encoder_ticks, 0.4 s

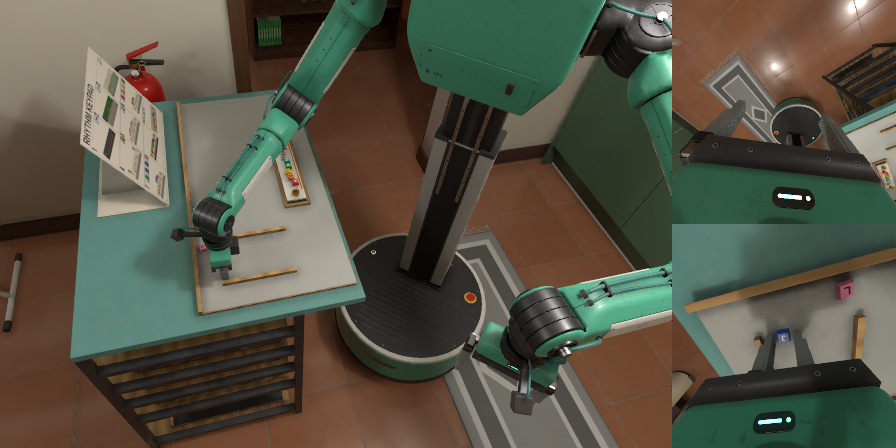R joints 13 24 -12 75 25 -84 53, 554 -402 23, 0 0 -100, -76 -65 0, 27. L joints 57 41 -61 93 66 -95 44, 630 246 303, 0 0 -100, 0 -100 0, 110. Torso joints 888. Base. Camera 1039 115 1063, -57 -26 -78, -48 87 6
2198,2322,1914,2898,2335,1097,2657,27,2691,2519,1353,3108,2794,962,2549,110,888,0,0,2048

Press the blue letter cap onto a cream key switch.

2197,2331,1912,2919,2344,1080,2642,27,2691,2519,1353,3109,2794,962,2549,110,888,0,0,2048
